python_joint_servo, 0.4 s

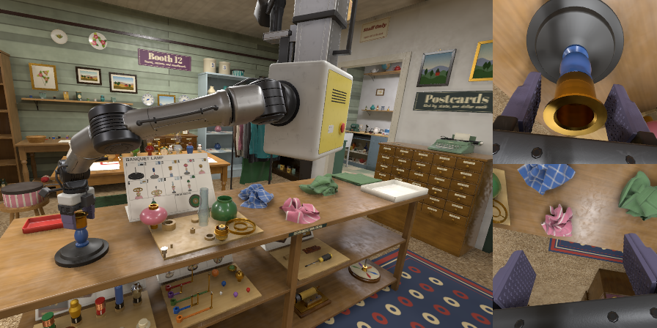R joints 164 76 -135 115 116 -109 37, 351 -435 587, 0 0 -100, 0 -100 0, 94. L joints 71 54 -102 61 93 -61 -146, 555 517 127, 0 0 -100, 45 -89 0, 67. Torso joints 501. Base. Camera -319 811 524, 56 -80 -23, -81 -58 6
right.servo_j([2.868, 1.330, -2.355, 2.008, 2.016, -1.907, 0.639])
right.gripper.move(0.094)
left.servo_j([1.244, 0.949, -1.774, 1.068, 1.631, -1.070, -2.549])
left.gripper.move(0.067)
torso.move(0.501)
base.move(0.000, 0.000, 0.000)

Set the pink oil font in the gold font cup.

right.servo_j([2.868, 1.329, -2.355, 2.009, 2.017, -1.905, 0.640])
left.servo_j([1.259, 0.960, -1.770, 1.083, 1.626, -1.085, -2.546])
